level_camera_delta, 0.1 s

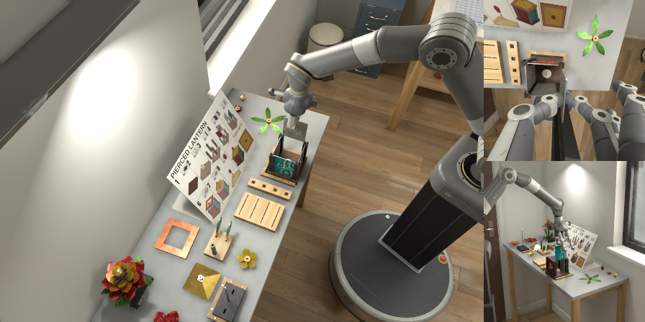R 162 1049 856, 4 99 10, 37 -11 92, 0, tips 0 -11 174, 30 95 176, 0 7 177, -30 95 176. Base. Camera 2154, -3 84 55, 100 3 0

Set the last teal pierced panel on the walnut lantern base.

R500506500t500527484i500500500m500457470r500500500 B500500500
